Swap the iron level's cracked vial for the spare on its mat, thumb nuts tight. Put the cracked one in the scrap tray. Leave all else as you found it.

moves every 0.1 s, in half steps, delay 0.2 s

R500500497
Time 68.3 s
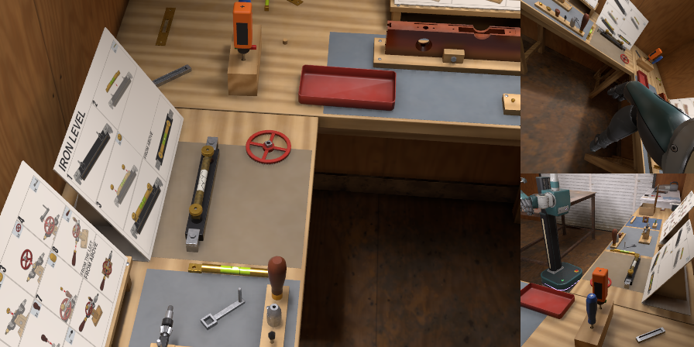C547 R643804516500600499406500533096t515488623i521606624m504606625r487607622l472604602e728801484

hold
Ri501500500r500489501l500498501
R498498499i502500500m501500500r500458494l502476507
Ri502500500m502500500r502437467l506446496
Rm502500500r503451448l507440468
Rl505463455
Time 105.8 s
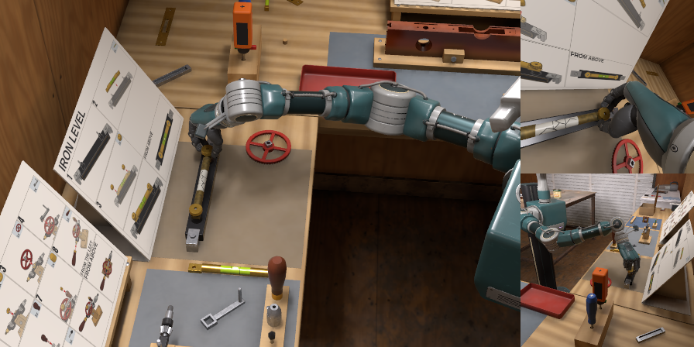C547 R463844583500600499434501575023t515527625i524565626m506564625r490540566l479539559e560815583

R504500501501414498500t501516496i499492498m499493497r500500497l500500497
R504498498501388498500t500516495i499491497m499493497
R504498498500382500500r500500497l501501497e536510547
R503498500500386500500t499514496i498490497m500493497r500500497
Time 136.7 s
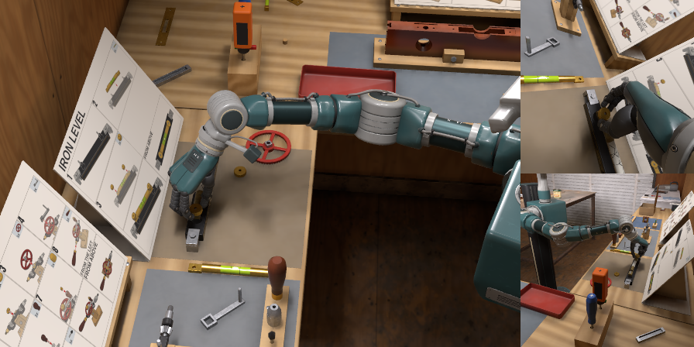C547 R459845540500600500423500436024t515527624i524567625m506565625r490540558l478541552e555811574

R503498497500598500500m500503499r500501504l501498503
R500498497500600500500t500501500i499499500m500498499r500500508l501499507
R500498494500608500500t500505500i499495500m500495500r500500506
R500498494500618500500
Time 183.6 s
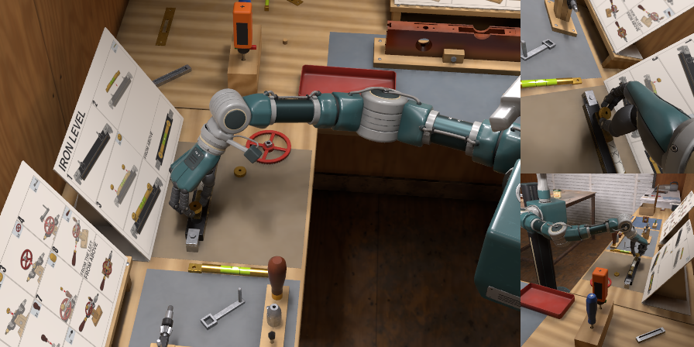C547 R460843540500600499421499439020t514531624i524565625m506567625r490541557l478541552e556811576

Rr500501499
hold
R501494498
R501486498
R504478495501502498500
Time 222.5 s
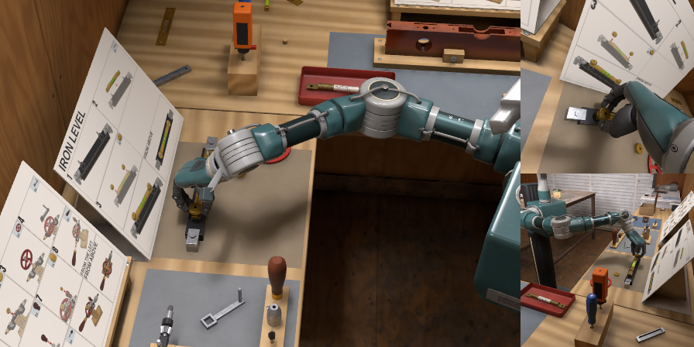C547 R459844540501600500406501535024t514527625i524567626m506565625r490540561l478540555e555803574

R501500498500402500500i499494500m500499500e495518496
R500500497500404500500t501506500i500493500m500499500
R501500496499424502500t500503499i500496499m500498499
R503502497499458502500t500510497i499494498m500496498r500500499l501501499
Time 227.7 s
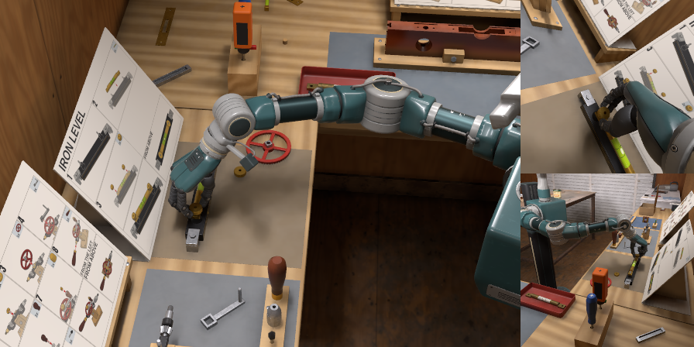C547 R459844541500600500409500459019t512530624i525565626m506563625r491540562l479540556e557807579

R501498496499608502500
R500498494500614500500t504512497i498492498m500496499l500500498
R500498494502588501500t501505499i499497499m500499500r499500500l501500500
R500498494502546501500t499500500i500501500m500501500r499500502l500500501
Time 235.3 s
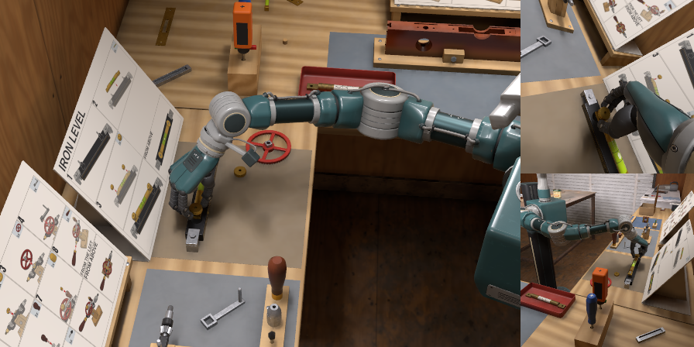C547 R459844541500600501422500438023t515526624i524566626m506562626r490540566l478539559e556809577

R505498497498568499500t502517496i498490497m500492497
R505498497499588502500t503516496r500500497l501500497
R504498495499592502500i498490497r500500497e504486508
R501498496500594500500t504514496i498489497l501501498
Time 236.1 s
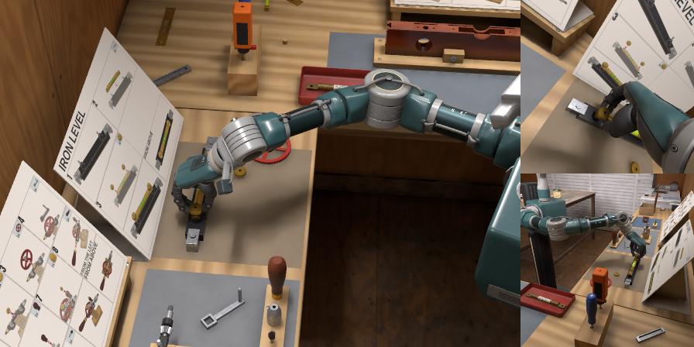C547 R460844541500600500403501526019t514529624i524564626m506561625r490540560l479539554e557802578

hold
Rt507517496i499492498m500491496r500501498l500501499
hold
hold
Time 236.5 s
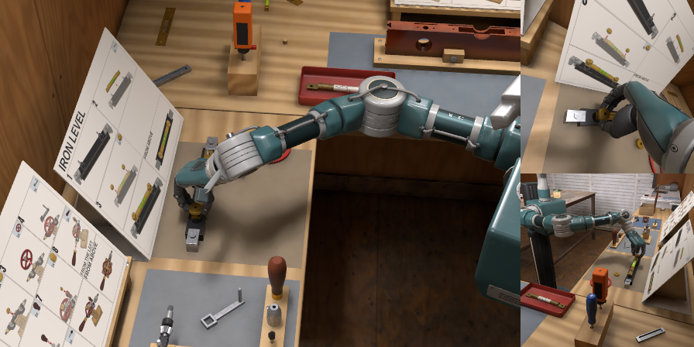C547 R459844541500600500414500551020t512528624i524563626m506563626r490541558l479539552e554801571

R503498497500508500500t506514497i498493498m499492497r499501500l500501500
Rt502506499i499497499m499497499r500501500
R501500498500464500500t500499500i500501500m499500500r500499500l500499500
R501500498501414498500t500499500m500501500r500499500l500499500
R501500498500392500500t501498500i500502500m501502500
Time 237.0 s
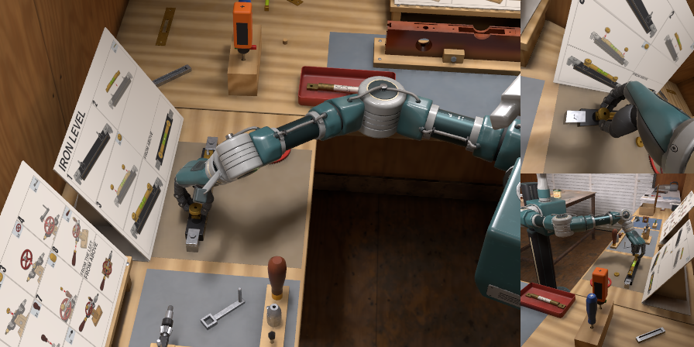C547 R459844541500600500416500554021t512528625i524563626m507564626r490542556l478541551e553800570

R503500497500394500500t500498500i500502500m501503500
R503500497500400500500t503507500i499497499m500493499r500499510l501499508
R501498498500406500500t503507500i499497499m500493499e497506495
R501500496499408502500t502507500m500499499r500500507
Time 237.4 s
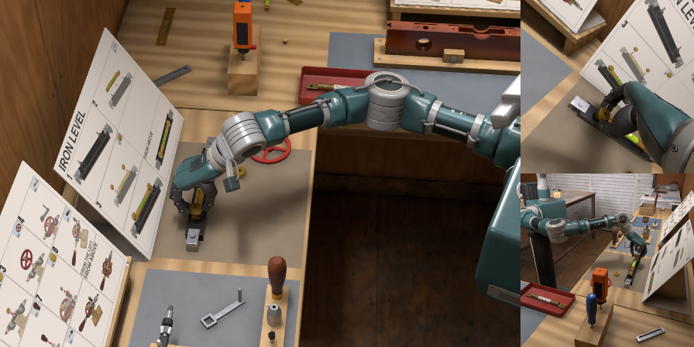C547 R459844541501600500400501493026t512526625i524566626m507566626r490541557l478540551e558805580

R502498494499430502500t500505498i500496499m500497498
R504500495497462500500t500511496i499493498m499494497r500501498l500501499
R503500497500510500500t501517495i499490498m499491497r500500497l501500497
R503498497501554498500t501516495i499492498r500500497l501500497
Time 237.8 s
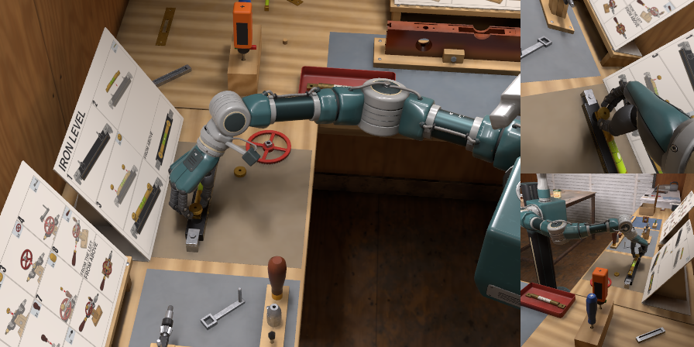C547 R459844541500600500422500438022t515528625i524566626m507564626r490540566l479539559e556807576

R504498498502582501500t501513497i499494499m500494498r500500497l501500498
R503500497500592500500t502514496i499493498m500493497r500500497l500500498
R503498497500594500500t503516496m500492497r500500497l500500498e495494493
R501498498500602500500t503516495i499491497m500491496r500500497l500500498
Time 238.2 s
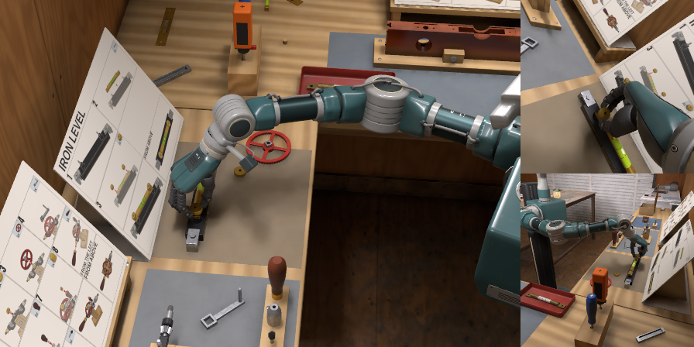C547 R459844541500600500408500460020t513529624i524564626m506563626r490540562l479539556e558806580

R500500497500612500500r500500497l500501498
R501498496502602501500t502509498i499496499m500495499r500500499l500500499
R501498496503570500500t500501500i499500500m499500500r500500501l500500501
R501498498503512500500t501500500i500502500m500501500
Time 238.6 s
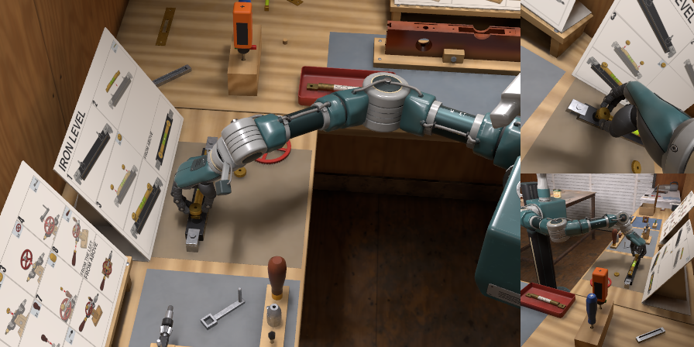C547 R459844541500600499404501528019t513529624i524564625m507563625r490540559l479540553e556804576

R501500498501444498500t501499500i500502500m500502500e517506535
R502500501500400500500t501499500i500503500m500502500r500500501
R503498503502392501500t501498500i500503500m500502500e526516553
R502494501500398503500t502503500i500498500m500497499r500500506l500499505
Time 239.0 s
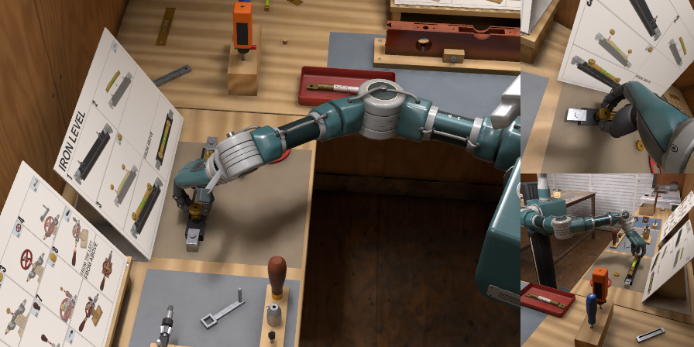C547 R459844540501600500408501540024t512527625i524566625m506566626r491540560l479540554e555803573

R501498498500404500500t502502500i500495500m500494499e502510507
R500502497500406500500i500494500
R500498497500414500500t501504499i499498499m500499499
R504500495499442502500t501511497i499496498m500498498r499500498l501501499
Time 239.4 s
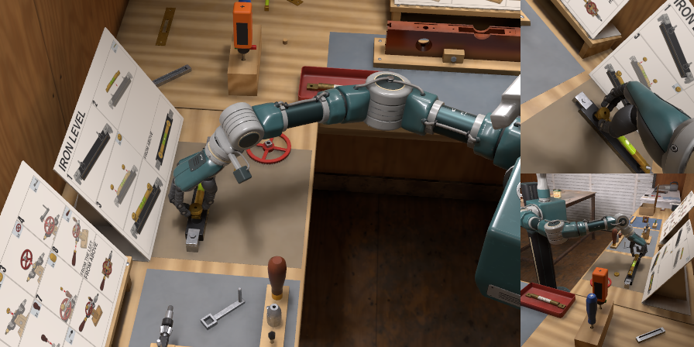C547 R460844541501600500404501470023t514528625i524567626m506565625r491540565l478539558e558806580

R504500495500480500500t501517495i498493498m500496498r500500497l501501497
R503498497500530500500t501517495i499492498m500494498r500500497
R503498497500568500500r500500497l501500498
R503498497500590500500r500500497l500500498
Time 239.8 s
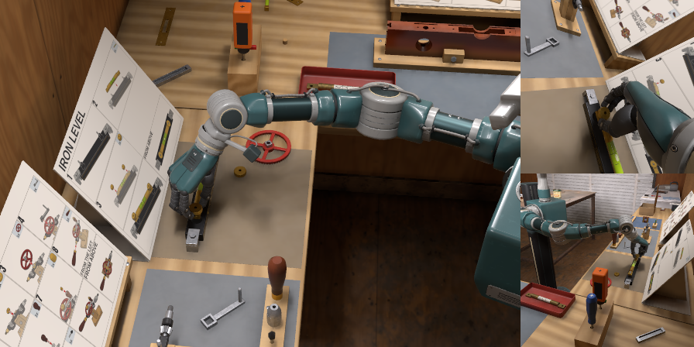C547 R459844541500600500424500435020t515530624i524566625m506564625r490540564l479539558e556808575

R503498497500594500500r500500497l500500498e500490506
R500498497500598500500r500500497l500500498
R500498497500606500500
R500498497502612501500t503512497i499494498m500495498r500500498l500500498
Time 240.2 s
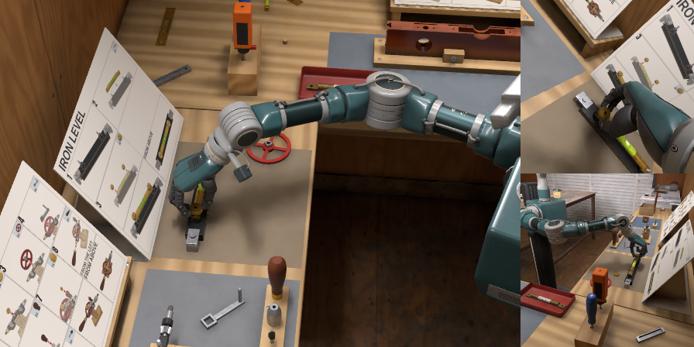C547 R460844541501600500401501483020t513530624i524565625m506564625r490540560l479540555e558806580

R500498497502588501500t501505499i499498499m500498499r500501500l500501500
R500498497502546501500t500500499i500501500m500501500r500500501l500500501
R501498498501476498500t501499500i500502500m500501500
R501500498501416498500t502499500i500503500m500502500
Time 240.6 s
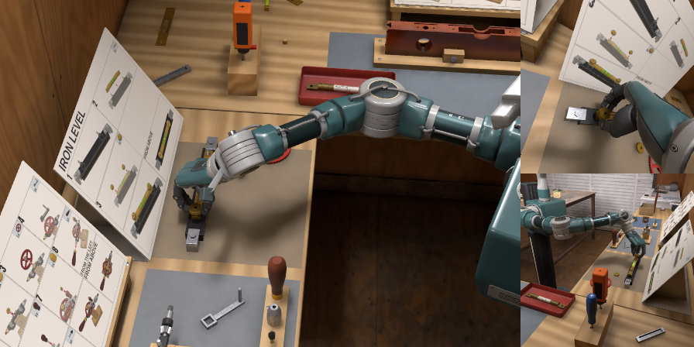C547 R459844540500600500413500550021t512529624i524565625m507564625r490540558l479540553e554803571

R503500503500392500500t501499500i500503500m500502500
R502498501500394500500t500497500i500504500m500504500e519512542
R501498498500400500500t501501500i500496500m500496500r499500506l500499506
R500496497500404500500t502500500i499496500m500495500
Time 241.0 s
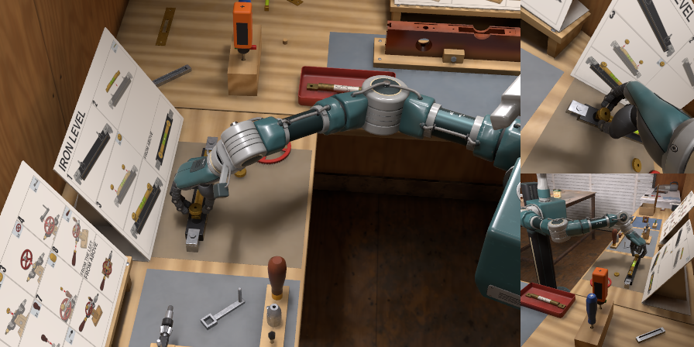C547 R459844541500600500401500513026t514526624i524568625m507566625r491540560l479540554e557806578

R503502497500406500500i499495500
R503500497499426502500t501501500i499500500m500499500
R504500495499460502500t501507499i500497499m500498499l501501499
R504498498500506500500t501513497i499494498m500495498r500500497l501500497e500494503
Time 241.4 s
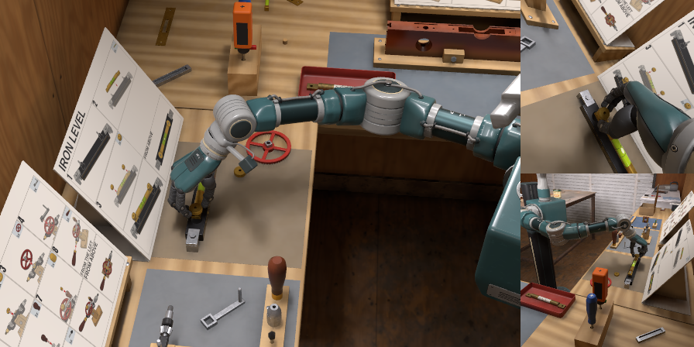C547 R459844541501600501414501449024t515526624i524566625m506564625r490540565l478539560e557808578

R503498500500552500500t501511498i500495499l501500497e512488529
R503498500500582500500t501509498r500500497l501500497
R503498497500594500500t502510498i499495499m499495498r500500497l501501497
R503498497500596500500t502511497i499493498m499493497
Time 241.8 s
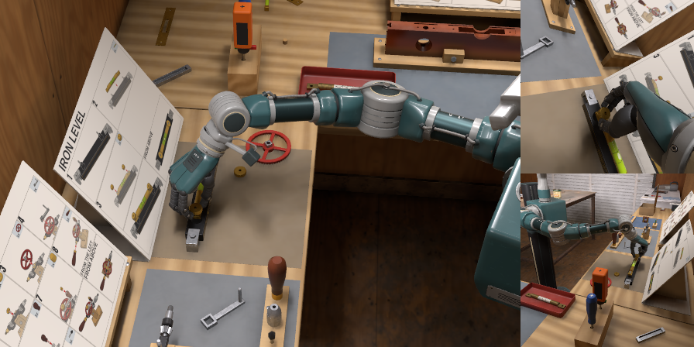C547 R459844541500600500416500446021t514529624i524565625m507564625r490540563l479539557e557807578

R501498496500602500500t502513496i499492498r500501497l500500498
R500498497500610500500r500501497l500500498
R500498497500598503500t502514496i498491498m500492497l500500498
R500498497502558501500r500501498l500501498
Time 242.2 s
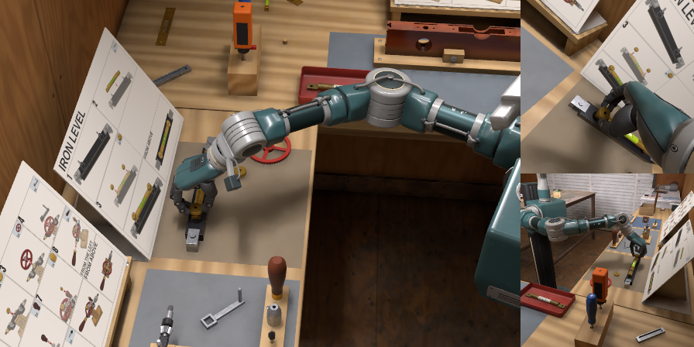C547 R460844541501600500400501510020t515529624i524565625m506563625r490540560l479540554e557802579

R501498498500520500500
hold
Rt505516496i499493498r500501499l500501499
Rt504513497i499495498m499494498
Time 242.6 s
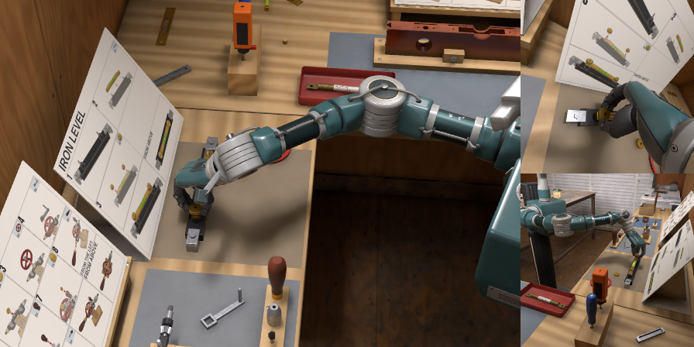C547 R459844541500600500414500552020t513528624i523564625m507563625r490541557l478541552e554800571

R501498498500508500500t501505499i500498499m500498499
Rt499500500i500501500m500501500r500499501l500499501
R501500498500468500500t500499500m500501500
R501500498501416498500t500498500i500502500m500502500
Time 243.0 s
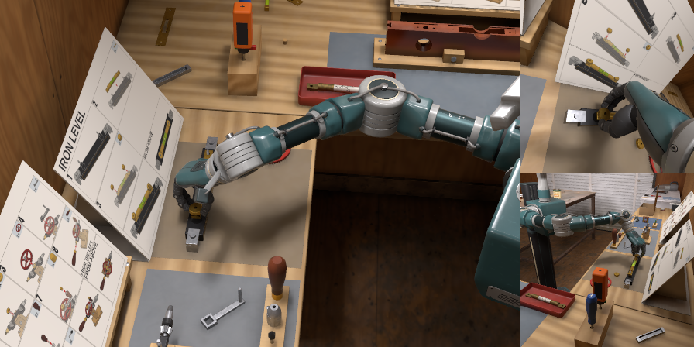C547 R459844541500600500415500553021t514528624i523564625m506564625r490542556l478541551e554800570

R504500501500392500500t501498500i500502500m500502500e526520562
R503498500500394500500t500496500i500504500m500504500
R503498497499400502500t502506500i500496500m500495500r500499509l501499508
R501500496499404502500i500495500m500495500
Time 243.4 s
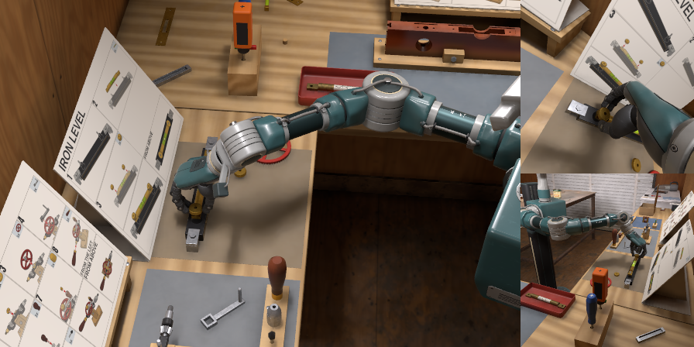C547 R459844541501600500401501513026t513525624i523566625m506566625r490541557l478540552e557803578

R500500497499408502500i501500500m500495500
R503500497500426500500t500503499i500497499m500498499l500500501
R504502495500458500500t500509497i499494498m500496498r500501498l500500499
R504500495500506500500t500514496i499491498m500493497r500500497l501500497
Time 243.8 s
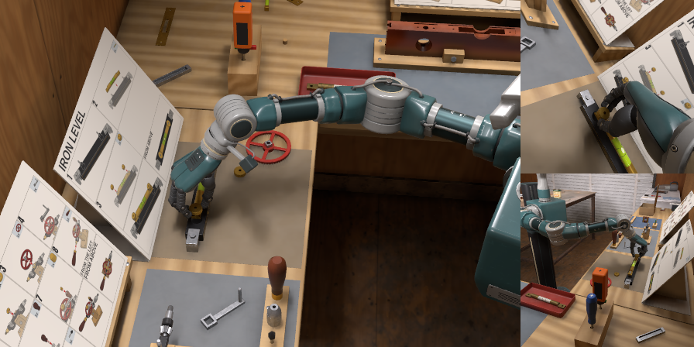C547 R459844541500600500414500449022t515528625i524567626m506564626r490540566l479539560e557807578

R503498497500552500500t500515496r500500497e515490531
R503498497502582501500t501516495m499493497r500500497l501500497
R503500497502594501500t503516495i498493498r500500497e509486521
R501500498500596500500r500500497l500500498e497500495
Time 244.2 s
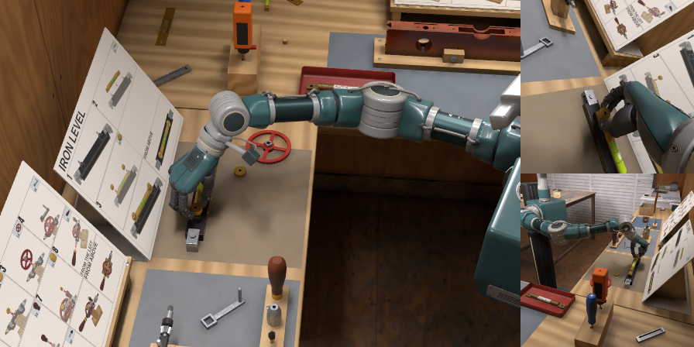C547 R459844541501600500416500446020t513529624i524564625m507563625r490540564l479539557e557807578

R500500497500602500500t504515496m500492497r500500497l500500498
R500498497500612500500
R500498497502602501500t501508498i499496499m500496499r500500499
R500498497502568501500t499501500i500499500m499500500r500500501l500500501
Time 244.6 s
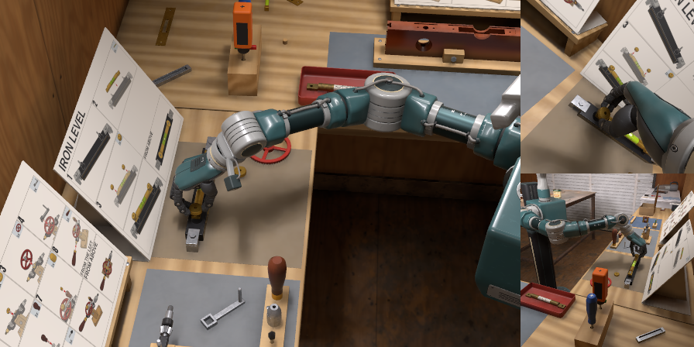C547 R460844541501600500400501509020t514530624i524565625m506563625r490540560l479539555e557805578

R501498498500510500500t500500499i500501500m500501500
R503500500501444498500t501500500i500503500m500501500
R503500500500400500500t502499500i500503500m500502500
R502498501500390500500t500498500i500503500m500503500e526512553
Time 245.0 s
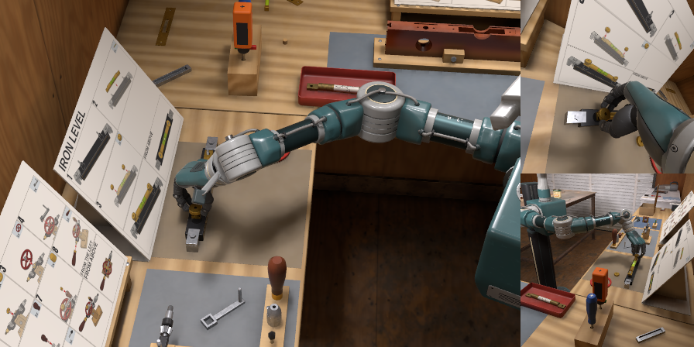C547 R459844540500600500415500553022t512527624i524565625m505564625r491540560l479539555e553803570

R501500498500396500500t502501500i500498500m501498500r500500506l500500505e515504531
R500498497500402500500i500495500m501495500
R501498496499406502500t501500500
R501498496497414500500t500503499i500499499m500499499
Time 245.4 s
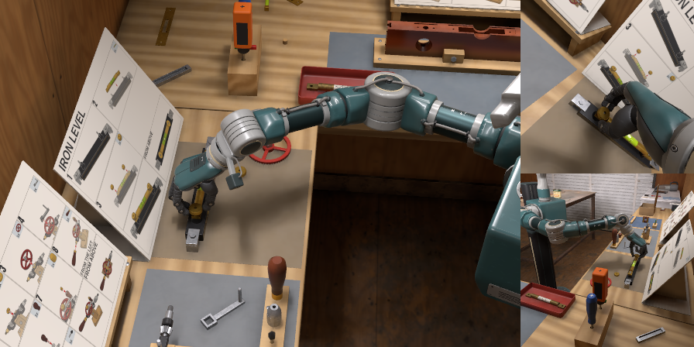C547 R459844541501600501401501487026t514526624i524568625m506566625r491540562l479539556e558805580

R504500495499442502500t501509498i499496498m500497498r500501498l500500498
R505498494499478502500t501514497i499493498m500495497r500500497
R505498497500530500500t501515496m500493497l501500497
R503498497500570500500t501513497m500494498r500500497e516488534
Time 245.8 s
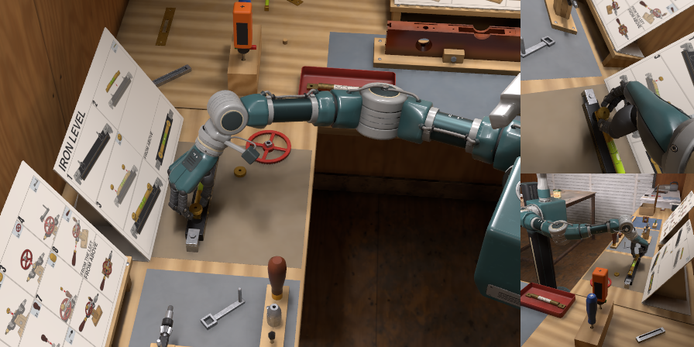C547 R459844541500600500423500436022t515528624i524566625m506563625r490540566l478539559e555808575

R503498497500590500500t503513496i499493498m499493497l501501498
R503498497500596500500r500500497l501500498
R501498496500598500500r499500497l500500498
R501498496502608501500l500500498
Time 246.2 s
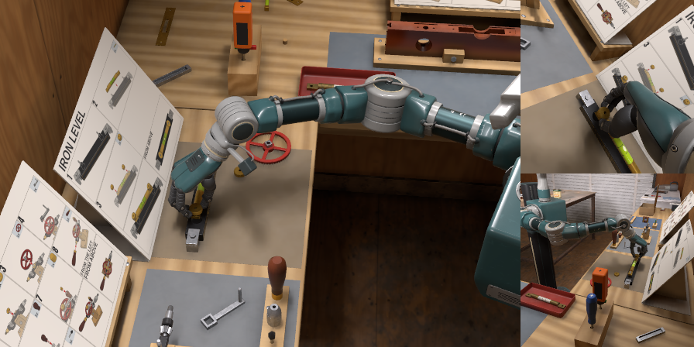C547 R459844541500600500406500467020t514530624i524565625m506564625r491540562l479540556e558806580

R501498496502612501500t502510497i499495498m500495498r500500498
R500496494502588501500t501504499i499498499m500498499r501500500l501500500
R498496496502546501500t500499500i500501500m500501500r501500501l501500501
R501498498502478501500i500502501m500501500
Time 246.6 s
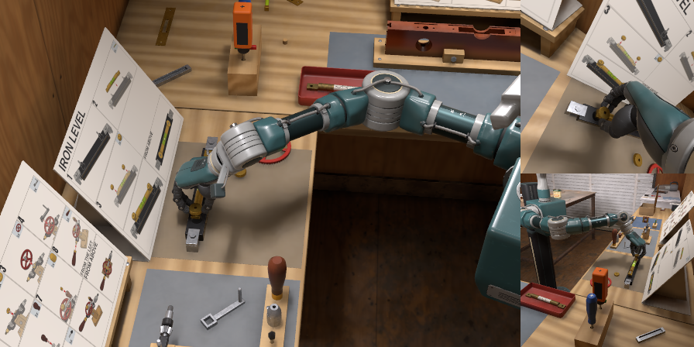C547 R460845541501600500407501537020t514529624i524565625m505563624r490540559l479540554e555801574

R501498498500418500500t502499500i500503501l500500501
R503500503500392500500t502499500i500503500m500502500
R502498501499394502500t501498500i500503500m500503500
R501498498499400502500t501504500i500495500m501496500r499500506l500499505e510516519
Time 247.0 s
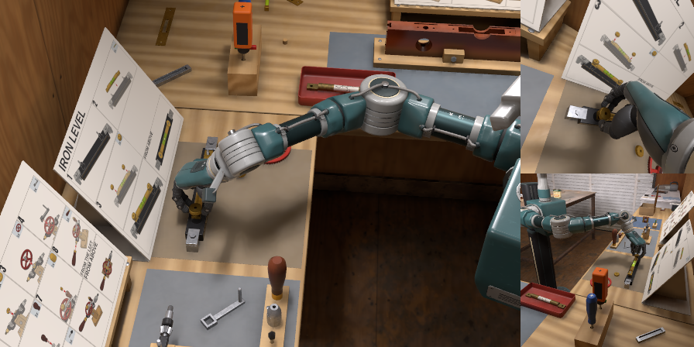C547 R460844540501600500405501531024t513527624i524567626m506566625r491540560l479540555e555802575

R500498497499406502500i500495500m501496500
R500498497500408503500i500494500m500495500
R503502497500426500500t500502499i499497499m500499499
R503502497500458500500t500508498i499495498m500497498r500501498l500500498
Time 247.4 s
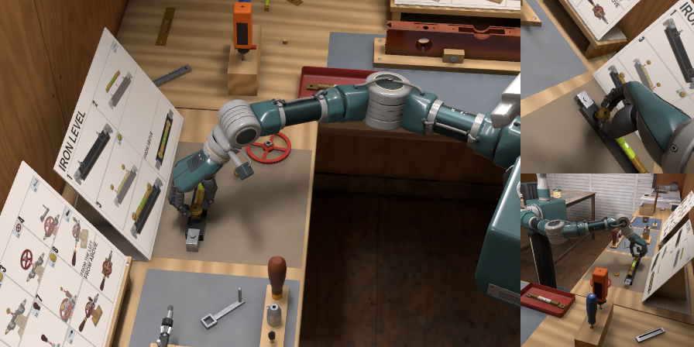C547 R459844541501600500407501463022t515528624i524566626m506565625r490540565l479539559e558806580

R503500497500506500500t501514496i498493497m500495497r500500497
R503498497500552500500t501515496i499493498m500494498r500500497l501500497
R503498500502582501500r500500497l501501497
R501498498502594501500r500500497
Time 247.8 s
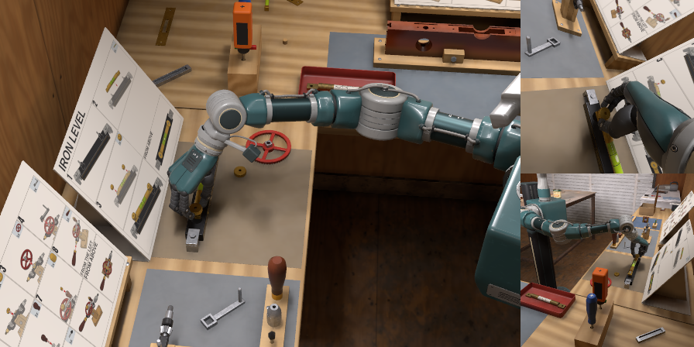C547 R459844541501600500422500437020t515529624i524565625m506563624r490540564l479539558e556808576

R501500498500596500500i498492498r500500497l500500498e497494497
R500500497500602500500r500500497l500500498
R500500497500612500500
R500498497502598501500r500501498l500501498
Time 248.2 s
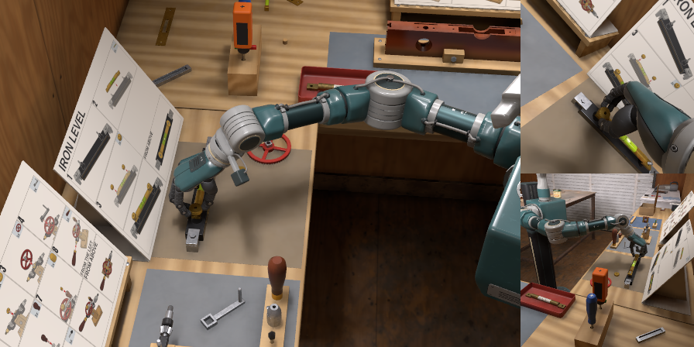C547 R460844541501600500400501492020t514530624i524565625m506564625r490540560l479540555e558805580

R501498498500556503500
R500498500500520500500
Ri499494498r499501498l500501499
hold
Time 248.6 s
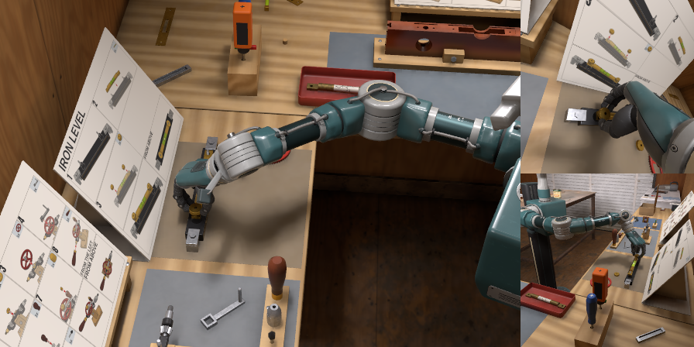C547 R459844540500600500414500550020t513529624i524564625m506564625r490541558l479540552e554803571

Rt503512497i499495499m500495498r500501499
R503498500500506500500t501505499i500498500m500498500r500500501
R503500500500508500500t500499500i500501500m500501500l500499501
R500500500500468500500t500499500i500501500m500501500r500499501
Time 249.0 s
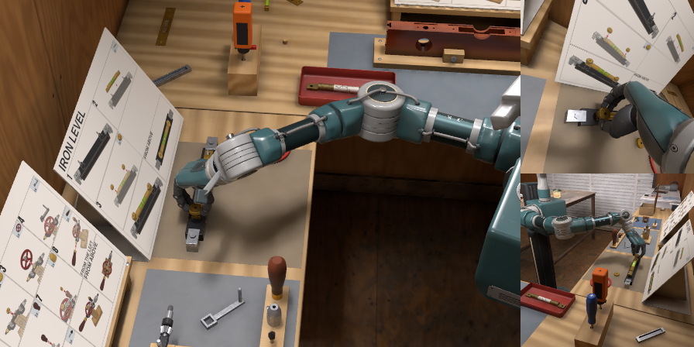C547 R459844540500600500415500552020t514529624i524564625m506563625r490542556l478541551e553803570

R500500500500416500500t500498500i500502500m500502500
R503500500500392500500t500498500i500503500m500502500e526514562
R503500500500394500500t500498500i500504500m500503500e519508542
R503498497500400500500t501501500i500495500m500495500r500499508l501499507
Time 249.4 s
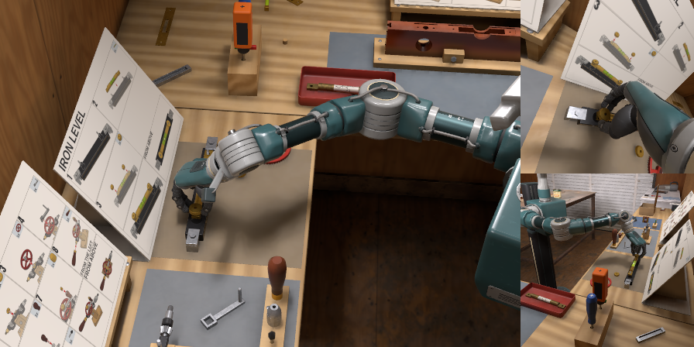C547 R459844540500600500405500532025t514526624i524566625m507565625r490541558l478540552e555805575

R501498496497404500500t502500500i500495500m500495500
R501498496497406500500i500499500m500495500
R502500494499424502500t501503500i499498499m500499499
R505498494499458502500t501509498i499495498m500498498r500501499l500500499
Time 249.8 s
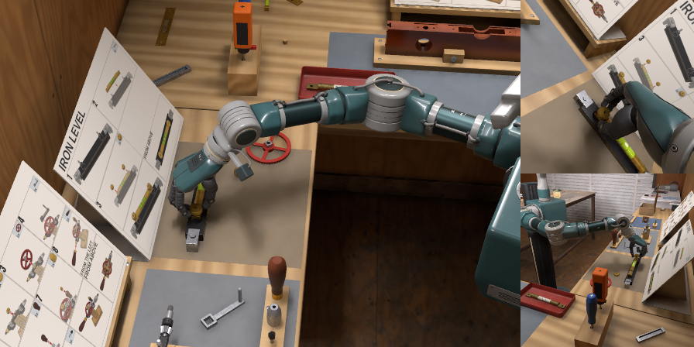C547 R459844541501600501407501463025t514526624i524566626m507564626r490540564l479539558e558807580

R505498494500504500500t501514497i499492498m499495498r500500497l500500497e502496501
R504498495500552500500t501514496i499492498m499494497r500500497l501500497e512488529
R504498495500582500500i499491498m500493498r500500497
R504498495499594502500t503513497r500500497l501501498
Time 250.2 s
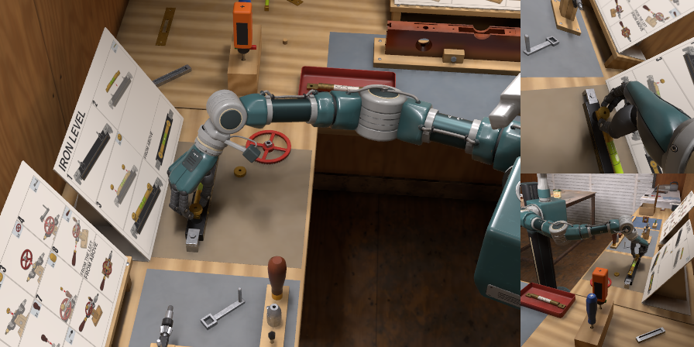C547 R459845541500600500422500437021t515529624i524565625m506563625r490540564l479539558e556808576

R502498494499596502500l500500498
R502498494500602500500m500493497r500500497l500500498
R501498493498612499500t504513496l500500498
R500498494500602500500t502507499i499495499m500496499r500500499l500500499
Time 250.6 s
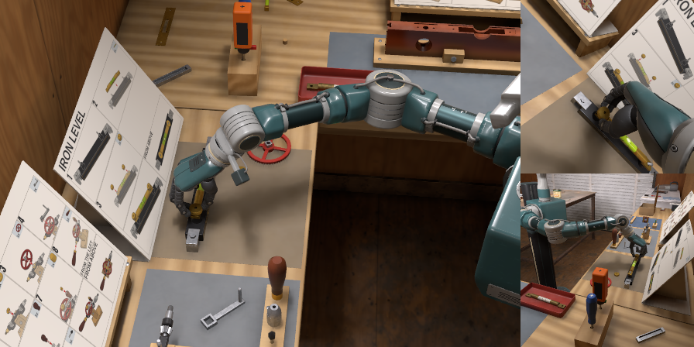C547 R459845541500600500400500491019t514530624i524565625m506563625r490540561l479540555e558804581

R500498494502570501500t500501500i500499500m500500501r500500501l500500501
R501498496502512501500t501500500i500502500m500501500
R503500497500444500500t502500499i500503500m500501499
R501500498500402500500t502499499i500503500m500502499e529518561
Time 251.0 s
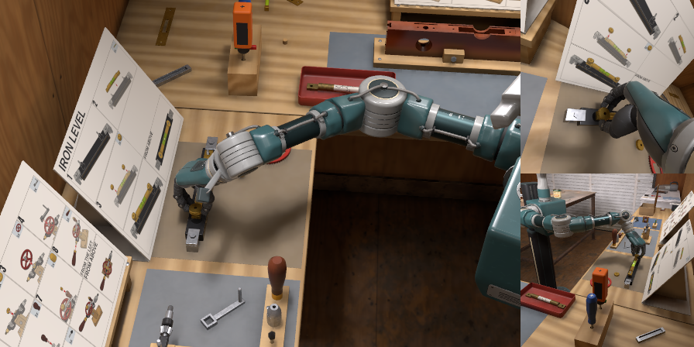C547 R459844541500600500415500553022t512527624i524564625m507564626r490540559l479540554e554801570

R501498498500392500500t501498500i500503500m500502500
R501496498500398500500t502500501i499498500m500499500r500500506l500499505e514522527
R501496498499404502500t502503501i499494500m500495500
R501500498499406502500t501505500
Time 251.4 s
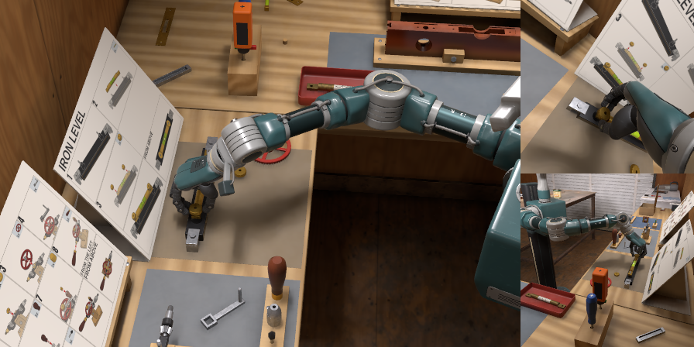C547 R460845541501600500400501504026t513526624i524568626m507566625r490540560l479540554e557804579

R503504497500414500500t500505500i500499500m500501500
R504502495500442500500t500504499i499495498m500499499
R504502495500480500500t501509497i499492497m500495498r500501498l501501498
R503500497500530500500t501515495i499490497m499492497r500500497
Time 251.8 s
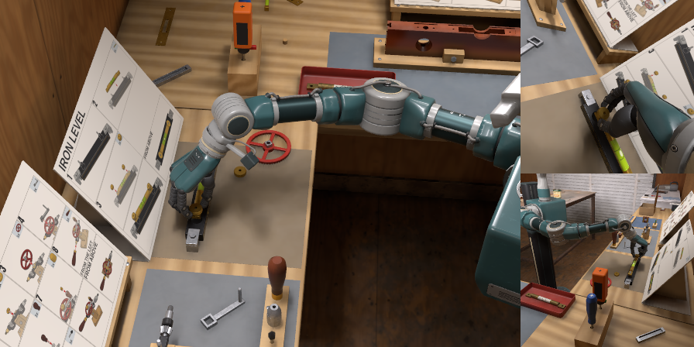C547 R459844541500600500418500443022t515528625i524566626m506564626r490540566l478539559e556808577

R503500497500568500500l501501497e517488535
R504498498500590500500t502515496r500500497
R504498498500594500500t504515496r500500497l500500498e502492507
R503498497500598500500r500500497l500500498
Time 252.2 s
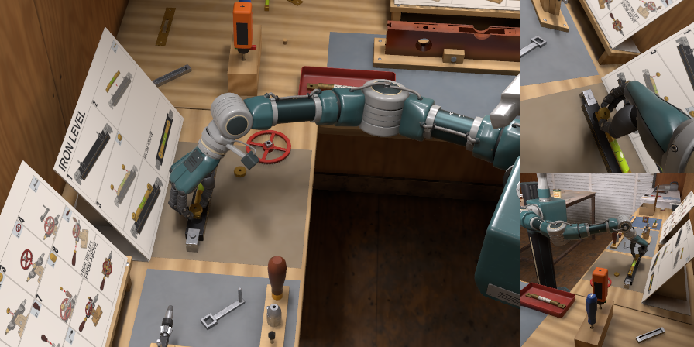C547 R459844541500600500412500453020t513529624i524564625m506563625r491540563l479540557e557807579

R501500496500606500500r500500497l500500498
R501498496500612500500t503512497i498492498m500494498
R500498497502586501500t501505499i499497499m500498499r500500501l500500501
R500498497503546500500t499500500i500501500m500501500
